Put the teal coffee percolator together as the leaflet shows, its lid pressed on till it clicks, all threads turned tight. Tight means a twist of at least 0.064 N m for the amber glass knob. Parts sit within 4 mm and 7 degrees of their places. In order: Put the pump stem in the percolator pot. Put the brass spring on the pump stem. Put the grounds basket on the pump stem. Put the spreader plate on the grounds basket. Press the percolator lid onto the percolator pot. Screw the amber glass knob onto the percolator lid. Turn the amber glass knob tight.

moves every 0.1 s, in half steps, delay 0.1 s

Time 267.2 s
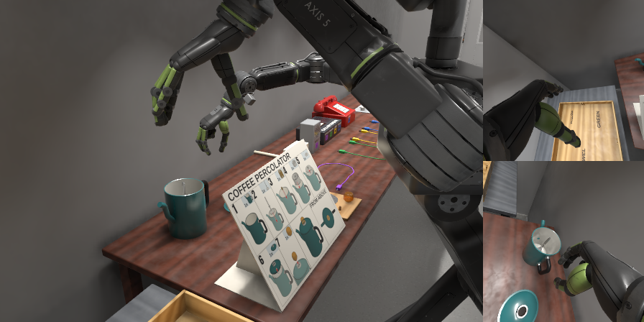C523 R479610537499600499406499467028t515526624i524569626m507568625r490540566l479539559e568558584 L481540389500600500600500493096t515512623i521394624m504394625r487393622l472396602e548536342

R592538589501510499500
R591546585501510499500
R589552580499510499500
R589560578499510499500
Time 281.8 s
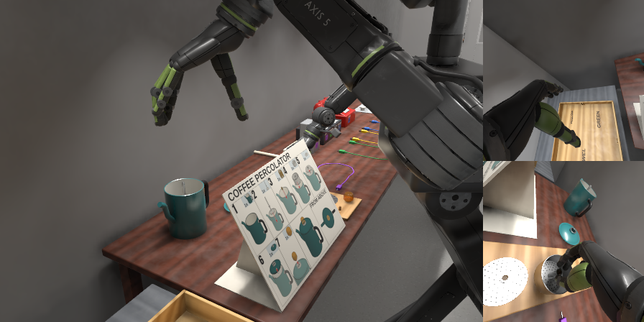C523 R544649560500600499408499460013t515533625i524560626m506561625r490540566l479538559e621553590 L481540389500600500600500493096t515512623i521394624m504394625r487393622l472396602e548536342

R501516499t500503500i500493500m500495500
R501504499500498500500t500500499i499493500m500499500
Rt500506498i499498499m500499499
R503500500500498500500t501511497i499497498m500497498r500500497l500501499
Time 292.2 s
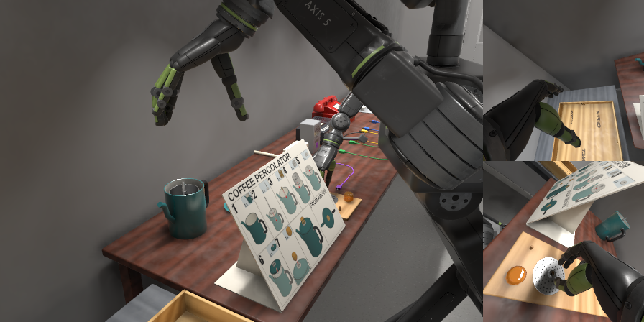C523 R565653545500600500431500428027t515526624i523568625m506568625r490540566l479539559e625550588 L481540389500600500600500493096t515512623i521394624m504394625r487393622l472396602e548536342

hold
hold
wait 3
R500500497
hold
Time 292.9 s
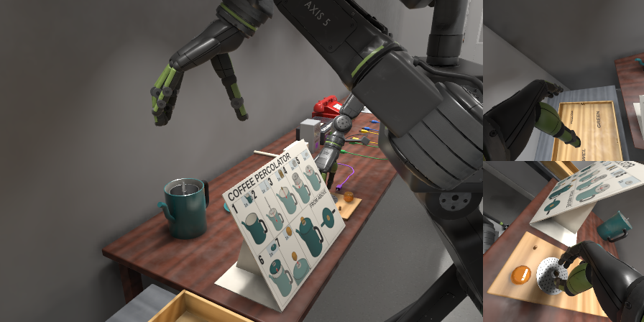C523 R565653544500600500431500428027t515526624i523568625m506568625r490540566l479539559e624550588 L481540389500600500600500493096t515512623i521394624m504394625r487393622l472396602e548536342

hold
hold
R500510500t500504500i500495500m500496500
R499524501
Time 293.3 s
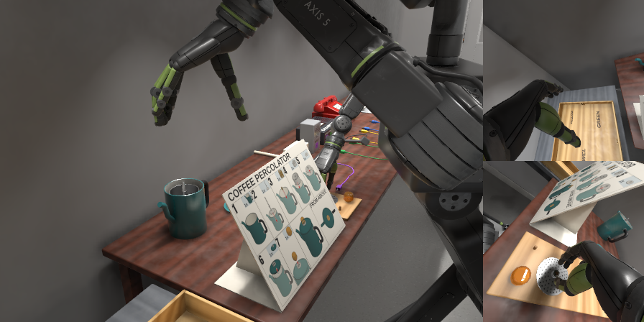C523 R565653544500600500431500428027t515526624i523567625m506568625r490540566l479539559e623550589 L481540389500600500600500493096t515512623i521394624m504394625r487393622l472396602e548536342

R500528500t500504500i500495500m500496500
R501524501t500504500i500495500m500496500
R501514501i500495500m500496500
R500502500500502500500t500503500i500495500m500496500
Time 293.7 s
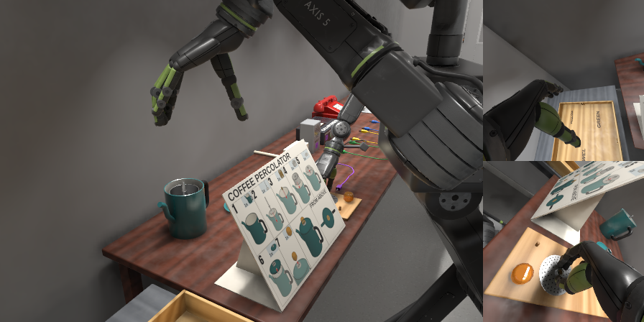C523 R565659545500600500431500428016t515531624i524561626m506562625r490540566l479539559e620553590 L481540389500600500600500493096t515512623i521394624m504394625r487393622l472396602e548536342

R501498499500504500500t500499500i500495500m500496500
Ri500499500m500496500
R503498500500502500500m500495500
R503498500500504500500m500495500
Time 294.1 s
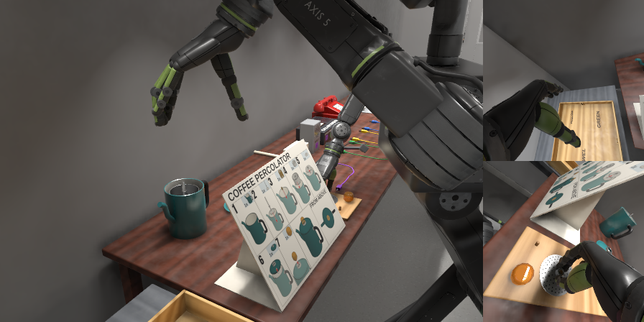C523 R565659544500600500430500429013t515530624i524558626m506558625r490540566l479539559e619553590 L481540389500600500600500493096t515512623i521394624m504394625r487393622l472396602e548536342

Rt500504499i500497499m500500499
R501498499500502500500t500508498i499495498m500499498r500501498l500500498
R500494500t500506499i500496499m500501499r500500497
R500488500m500499499r500500497l500500497
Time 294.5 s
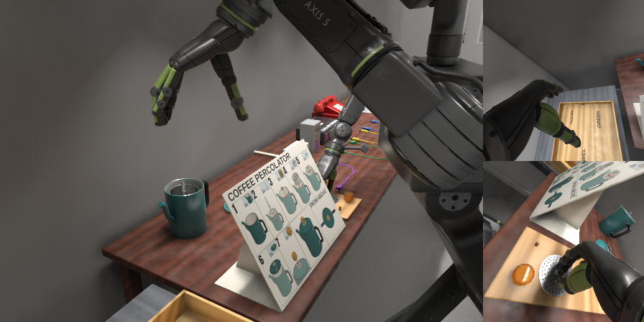C523 R565659544500600499428500430011t515531624i524557625m506557625r490540565l479539558e619552590 L481540389500600500600500493096t515512623i521394624m504394625r487393622l472396602e548536342

R501480499t501505499m500498499r500500497
R501470499i499496499r500500497l500500498
R501468499t501506499l500501498
R503472500r500501498l500501498
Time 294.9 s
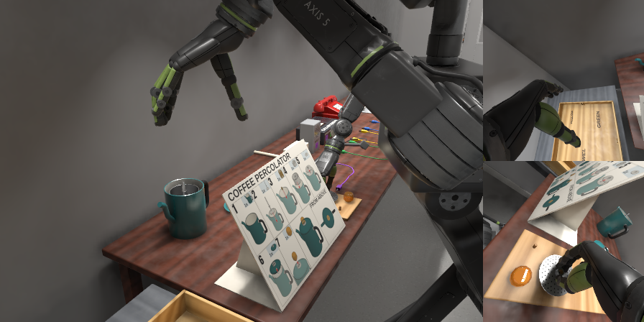C523 R565654545500600500428500431010t514531624i524557626m506557624r490540561l479540556e623549589 L481540389500600500600500493096t515512623i521394624m504394625r487393622l472396602e548536342

hold
R501494499
Rt502506499i499495499m500498500r499501499l500500499
hold
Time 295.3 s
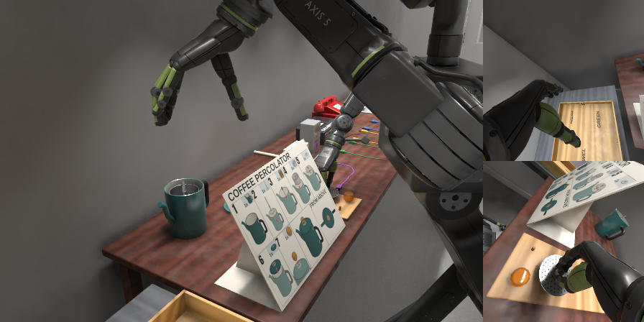C523 R565652544500600500428500430010t515532624i524557626m506557624r490541560l478540554e624548588 L481540389500600500600500493096t515512623i521394624m504394625r487393622l472396602e548536342

R497496500
R482480507500502500500
R461462515500504500500
R437440520500506500500
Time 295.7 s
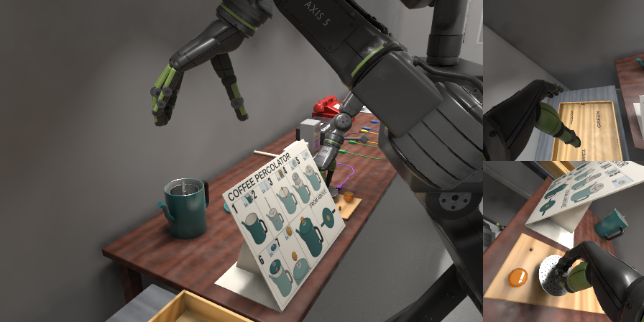C523 R562649546500600499427500431010t515532625i525557626m507557625r490542559l478540553e625548588 L481540389500600500600500493096t515512623i521394624m504394625r487393622l472396602e548536342

R416426521500508500500
R404420516500508500500
R398418508499508499500
R394420498499510499500
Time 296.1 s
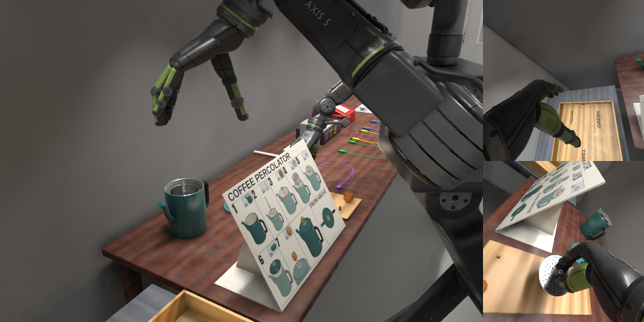C523 R543633550500600499424500435010t515532625i524557626m507557625r490542559l478540553e621550589 L481540389500600500600500493096t515512623i521394624m504394625r487393622l472396602e548536342

R395426491500512500500t502506498i498495498r500500499
R392432482499512501500
R389436474499512501500
R389444462500510500500
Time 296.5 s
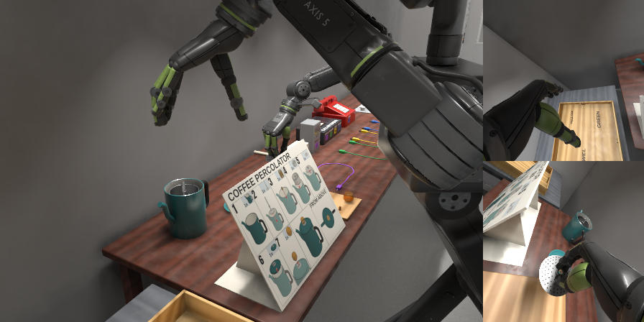C523 R519618547501600498419500442010t515531624i524557626m506556625r490542558l478540553e603557592 L481540389500600500600500493096t515512623i521394624m504394625r487393622l472396602e548536342

R389450454500510500500e382524489
R390462447499512501500e378514477
R391470443499512501500
R393484436500510500500t501508498
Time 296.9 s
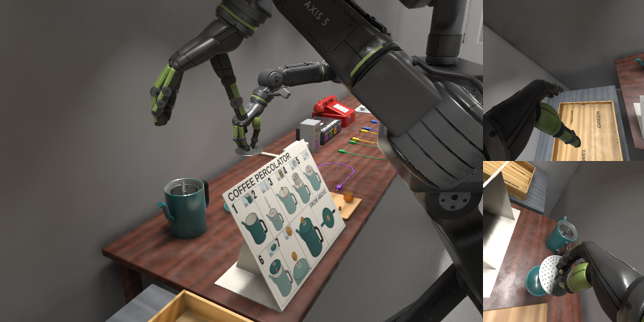C523 R494609537502600497414500449010t515531624i524557626m506556625r490542558l478540553e576561587 L480541389500600500600500493096t515512623i521394624m504394625r487393622l472396602e548536342

R394494431500508500500i499494498r500501499l500501499
R394506428499508501500t501509498m500498499r500501498
R397518428499508501500t502509498l500501498e398512427
R404532430499508501500e405512420
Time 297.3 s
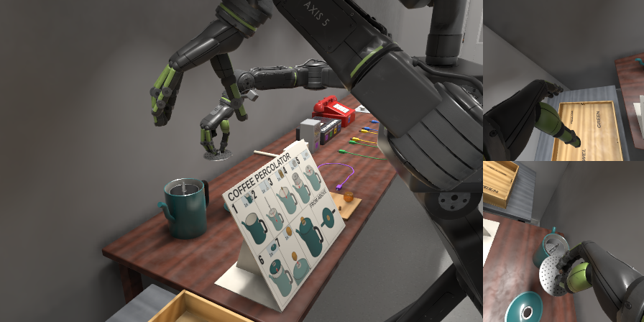C523 R470609522503600496411500454010t515532624i524557626m507556625r490542557l478541552e552564573 L480541389500600500600500493096t515512623i521394624m504394625r487393622l472396602e548536342

R413538435500508503500e416516417
R433538452e442520430
R454530470500502503500e459516447
R479518488
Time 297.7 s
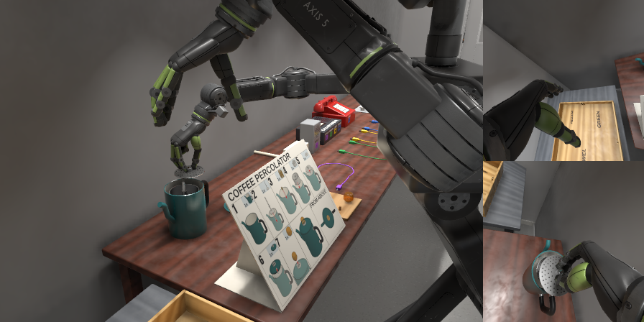C523 R452616509502600496409500458010t515532624i524557626m507556625r490542556l478542551e539567559 L480540388500600500600500493096t515512623i521394624m504394625r487393622l472396602e548536342

Rt502507498
Rt502506498i499495498m500499499
R503500503500500500500r500500501l501500501
Rm500499500
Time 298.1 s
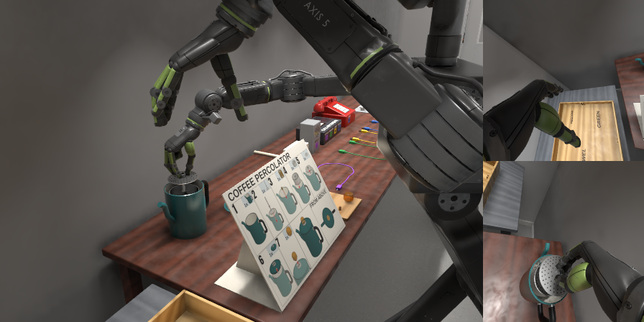C523 R451618508502600496409500459010t516532624i524557626m507557625r490542556l478542551e538568558 L481540388500600500600500493096t515512623i521394624m504394625r487393622l472396602e548536342

Rt501506499l501499502
hold
hold
R506496503
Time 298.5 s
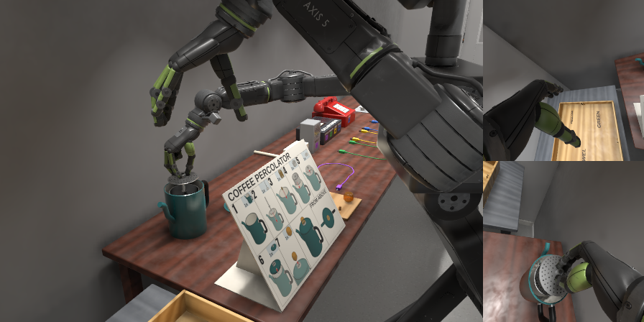C523 R450618508502600496409500459010t515531624i524557626m507557625r490542558l479541553e538568558 L480541388500600500600500493096t515512623i521394624m504394625r487393622l472396602e548536342

hold
hold
hold
R503504500504500504500
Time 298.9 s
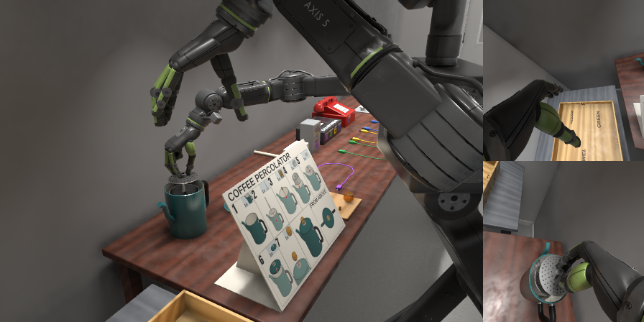C523 R451618509502600496409500459010t515531625i524557626m507557625r490542558l479541553e538568558 L481541388500600500600500493096t515512623i521394624m504394625r487393622l472396602e548536342

R503510497507500507500
R503512497506500506500
R503512500
R503514500
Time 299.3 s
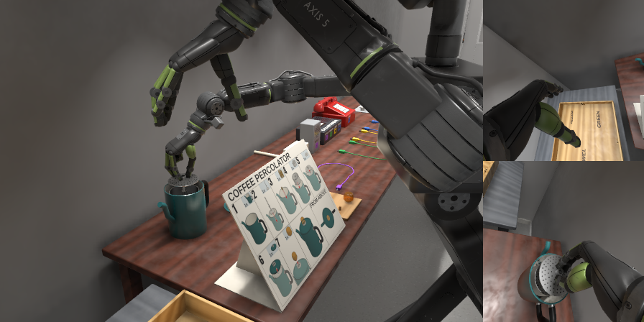C523 R450620508498600500409498459010t515531625i524557626m507557625r490542558l479541553e539569558 L481541388500600500600500493096t515512623i521394624m504394625r487393622l472396602e548536342

R501514501
R501508501
hold
hold
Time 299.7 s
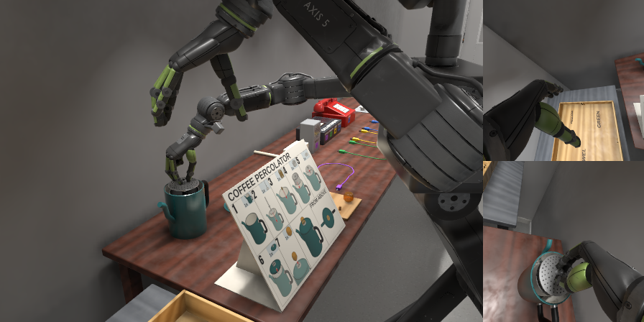C523 R450623508498600500409498459010t515531625i524557626m507557625r490542558l479541553e539570558 L480541388500600500600500493096t515512623i521394624m504394625r487393622l472396602e548536342

R504508501
R504518501
R504522501
R503518500
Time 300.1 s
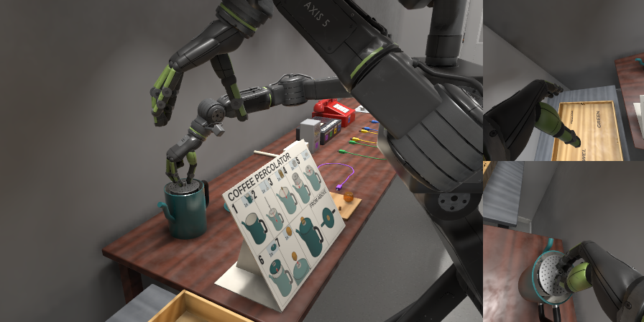C523 R451626508498600500409498459010t515531625i524557626m507557625r490542558l479541553e539572558 L481541388500600500600500493096t515512623i521394624m504394625r487393622l472396602e548536342

R503510500
hold
hold
hold
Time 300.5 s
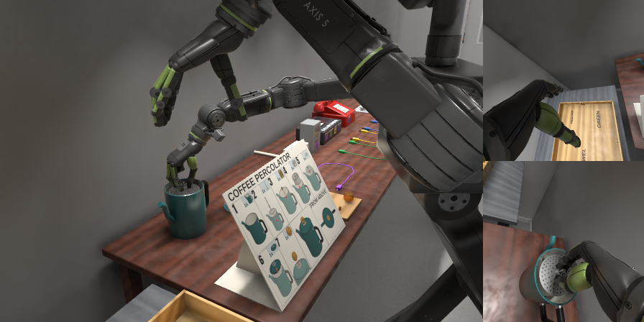C523 R451628508498600500409498459010t515531625i524557626m507557625r490542558l479541553e539572557 L481541388500600500600500493096t515512623i521394624m504394625r487393622l472396602e548536342

Rt501503499i499497499
R501498501500498500500t501500500i500499500m500499500
Rt500498500i500502500m500502500
R503492500500498500500t500496500i500504500m500505500
R504470501t500492500i500511500m500512500r500500502l500500502
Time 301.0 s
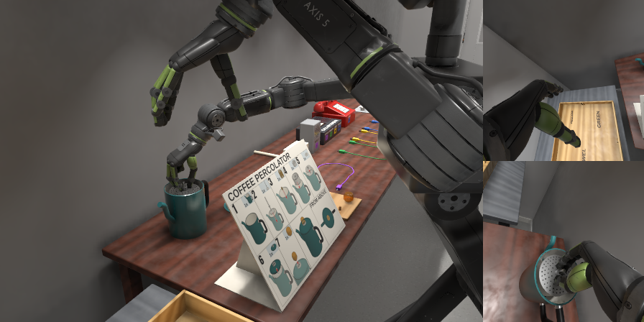C523 R451628508499600500409499458013t515530625i524558626m507557625r490542558l479541553e539572557 L481541388500600500600500493096t515512623i521394624m504394625r487393622l472396602e548536342

R503448503t500494500i500510500l500498503
R501460501t500499500m500506500r500497504l501498503
R503484500i499502500r500498504l501499503
Rl501499502
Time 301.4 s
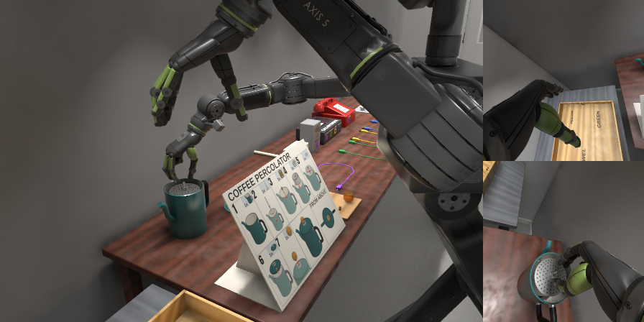C523 R451621508498600500410499457029t515524625i524568626m507568625r490541561l479539556e539569558 L481540388500600500600500493096t515512623i521394624m504394625r487393622l472396602e548536342

R501498501r500500502l500500502
Rr500500502
Rt500496501i500505501m499496498
Rt499485502i498518502m498483486
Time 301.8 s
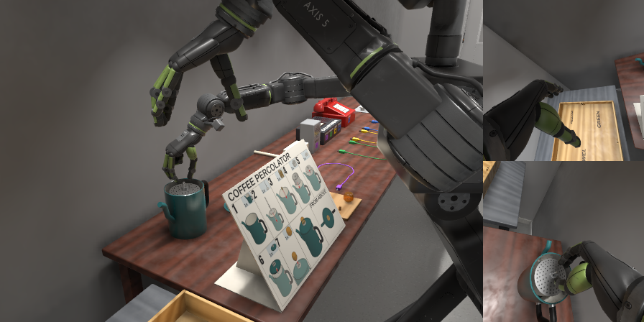C523 R451621508499600500410499457027t515526625i523568626m507568625r490540564l479539558e539569558 L480541388500600500600500493096t515512623i521394624m504394625r487393622l472396602e548536342

Rt500472501i497527501m499476468r500500501l500500501
Rt500468498i493530497m500482458r500500501
Rt500476496i494521495m501493465r500500501
Ri495511497m501498483
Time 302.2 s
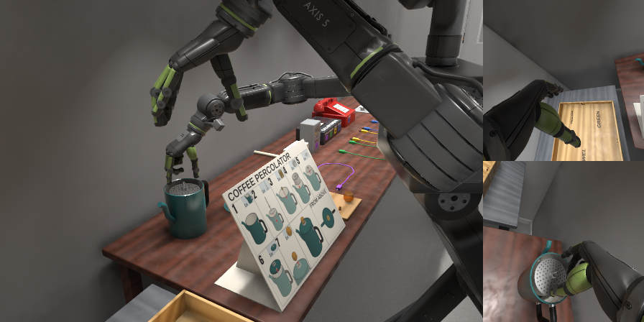C523 R451621508498600500410499457060t515496625i519599626m505543587r490540565l478539559e539569558 L481541388500600500600500493096t515512623i521394624m504394625r487393622l472396602e548536342

Rm501499494
Rm500500497
R506496503499498501500t500510502i499494502
R521484515499494501500t500517501i500488501
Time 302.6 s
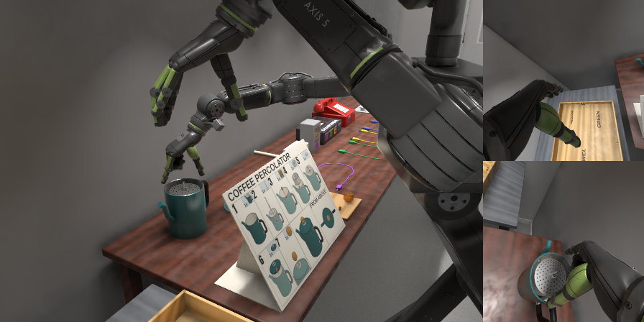C523 R451621508498600500410498457071t515488623i515605624m506543575r490540566l478539559e539569559 L481541388500600500600500493096t515512623i521394624m504394625r487393622l472396602e548536342

R540472533500490500500i500488501e529486539
R563464550500484500500t500511500i500489500e545478557
R583464564499478499500t500513500i500489500
R596480573500472497500t500508500i500488500
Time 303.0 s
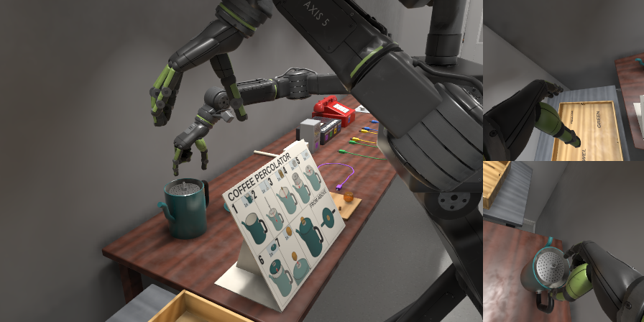C523 R461615516498600500414498449046t515506624i515590626m506544574r490540566l478539559e550566571 L480541388500600500600500493096t515512623i521394624m504394625r487393622l472396602e548536341

R599500576501466499500t500506500i500490500
R595532569501464499500t500503500i500496500
R587558562500466497500i500498500
R574582550500466497500t501507499i501494499m500500497r500500498l501501498
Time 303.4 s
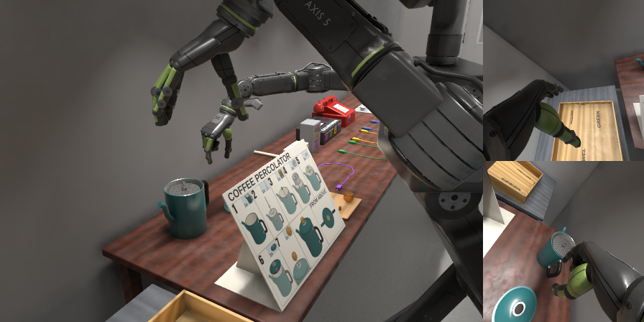C523 R481618532498600500429499429032t515514624i515579626m506543574r490540566l478539559e568568583 L481540389500600500600500493096t515512623i521394624m504394625r487393622l472396602e548536342

R562598540500468497500t501500500i500497500m501500500r500500501l501500500
R544606529501472499500t500499500i500501500m500500501r500500501
R531604519501474499500e497532492
R519586510500482500500
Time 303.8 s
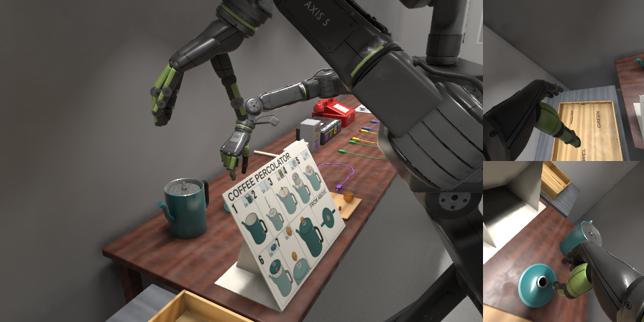C523 R493640540500600499447499415030t515516624i515577625m506543574r490540566l479539559e573574584 L481540389500600500600500493096t515512623i521394624m504394625r487393622l472396602e548536342

R510560504501488501500
R506530500
hold
R503498500500500500500
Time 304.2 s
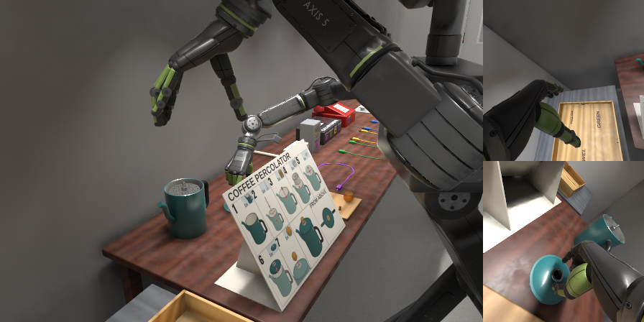C523 R495651541499600500454499411031t515515624i515578625m506543574r490540566l479539559e572578582 L480541389500600500600500493096t515512623i521394624m504394625r487393622l472396602e548536342

hold
hold
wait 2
R499496499
hold
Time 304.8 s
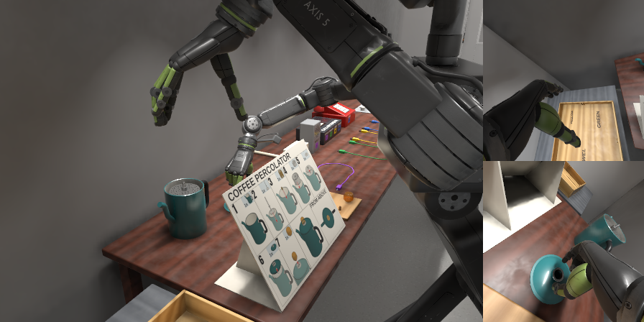C523 R495651541500600500454499411031t515515624i515578625m506544574r490540566l479539559e572578582 L481540389500600500600500493096t515512623i521394624m504394625r487393622l472396602e548536342

hold
hold
R497512500t500505500i500495500
R494526503
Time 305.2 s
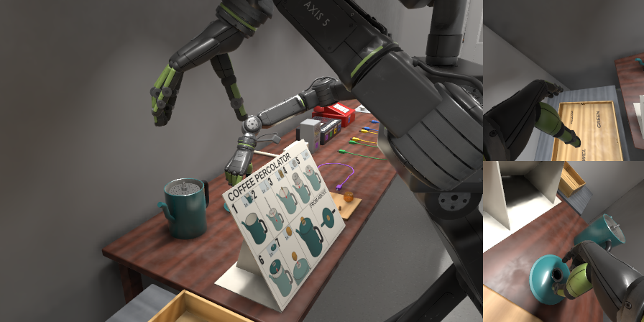C523 R494652541500600500454499411030t515516624i515578625m506543574r490540566l479539559e571579582 L481540389500600500600500493096t515512623i521394624m504394625r487393622l472396602e548536342

R496530501t500505500i500495500
R500526500t500504500i500495500
R501514499500502500500t500504500i500495500
Rt500504500i500495500
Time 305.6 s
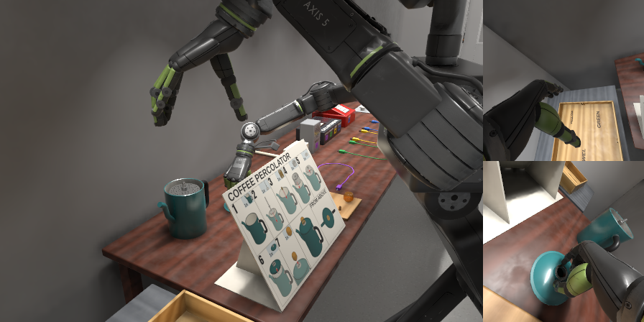C523 R493657541500600499453499412022t515521624i516572626m506543574r490540566l479539559e570581580 L481541389500600500600500493096t515512623i521394624m504394625r487393622l472396602e548536342

R501500501500502500500t500504500i500495500
R501502501500504500500t500505500i500494500
Rt500501500i500493500
Ri500492499
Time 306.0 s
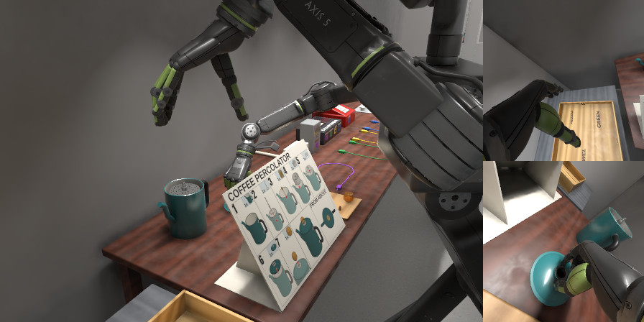C523 R493657541500600499452499412020t515522625i515570626m506543574r490540566l479539559e570581580 L481540388500600500600500493096t515512623i521394624m504394625r487393622l472396602e548536342

R503502503501504499500i500491499
Ri500491499
R504502504501504501500i500491499
Ri501490499
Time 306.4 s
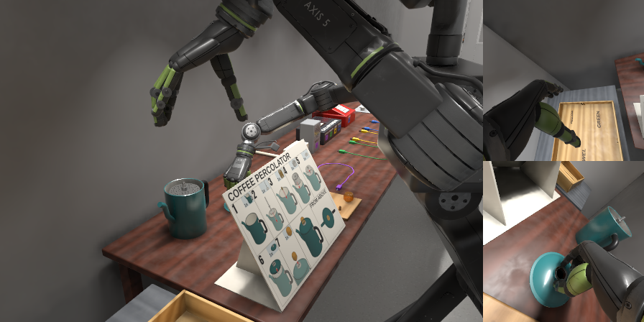C523 R493657540499600499450499414020t515520625i515567627m506543574r490540566l479539559e570581581 L480541388500600500600500493096t515512623i521394624m504394625r487393622l472396602e548536342

R504498504i501490499
R503494503t501509498i502489497m500500499r500500499
R501482501t501517497i502485495m500500497r500500497l500501498
R501470501t502524495i503481493l501500497
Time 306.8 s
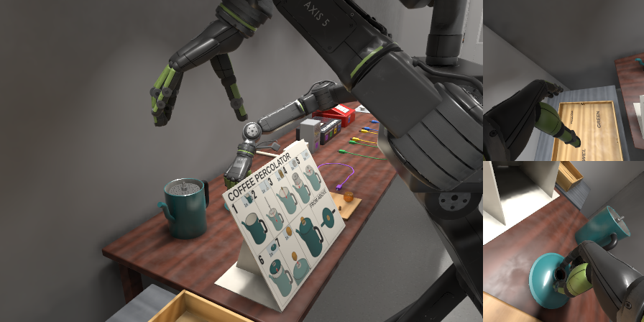C523 R493656541499600499449499414019t515520625i516563626m506544573r490540565l479539559e571580581 L480541389500600500600500493096t515512623i521394624m504394625r487393622l472396602e548536342

R503466500t501517497i501487496m500500497r500500497l501500497
R503468497t501514497i501488496m500500497r500500497l501500497
R501480499t501516497i502486496m500500497r500500497
Rt502518496i503484495m500500497r500500497l500500498
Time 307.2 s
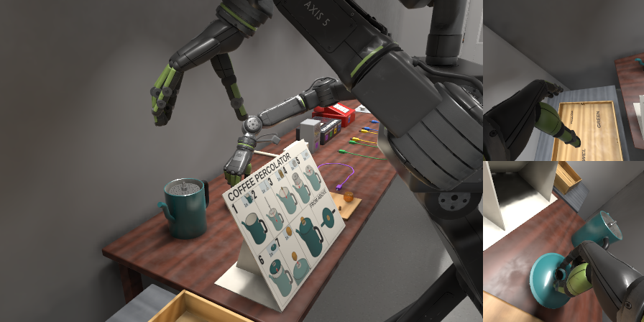C523 R493650541499600500449499414018t515521625i515564626m506544570r490540561l479539555e572578582 L481540389500600500600500493096t515512623i521394624m504394625r487393622l472396602e548536342

Rt502519496i503482494m500500497r500500497l500500498
Rt502521495i503480493m500500497l500500498
R501492501500502500500m500500497r500501498l500501498
R493474513500504500500m500500497r500501498
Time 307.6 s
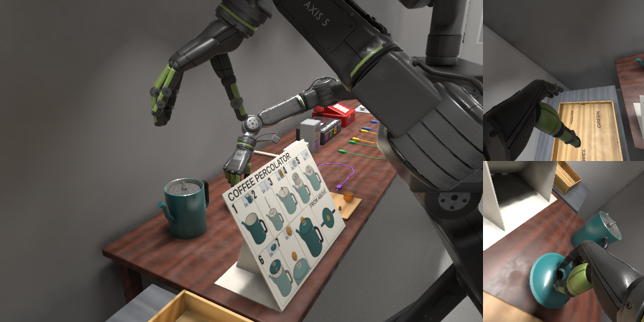C523 R493650541500600499449499414018t515521625i515564626m506544566r490540558l479540553e572578582 L480541389500600500600500493096t515512623i521394624m504394625r487393622l472396602e548536342

R484450526500506500500t502520495m500500497
R471424539500510500500e494466506
R463406545500514500500m500501498r499501499l500501499
R456392543500520500500
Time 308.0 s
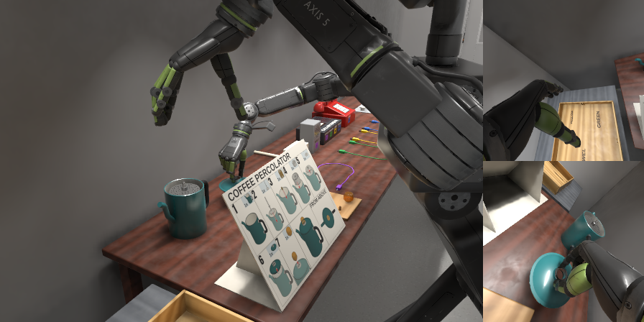C523 R487635549499600499443499418018t515521625i515564626m506544563r490541557l479540552e571572584 L481540389500600500600500493096t515512623i521394624m504394625r487393622l472396602e548536342

R453388535500522500500
R448386519499522501500r500502499l500501500
R442390502499522501500
R436402474500524500500
